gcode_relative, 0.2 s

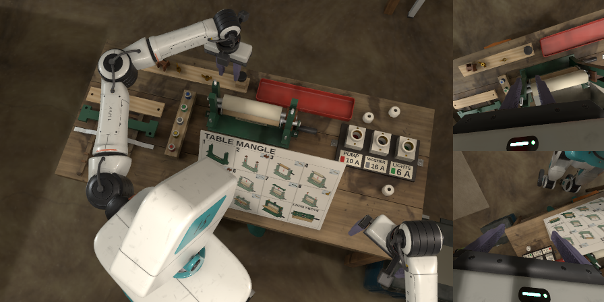R 393 -310 1150, 0 0 -100, 0 100 0, 128. L 548 332 996, 0 0 -100, 37 -93 0, 38. Base. Camera 94 -146 2214, 21 24 -95, 70 -71 -3

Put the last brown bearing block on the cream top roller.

T2 G91 G1 X-10.6 Y44.2 Z-12.0 A0.4 B-0.2 C-1.8 S43.2
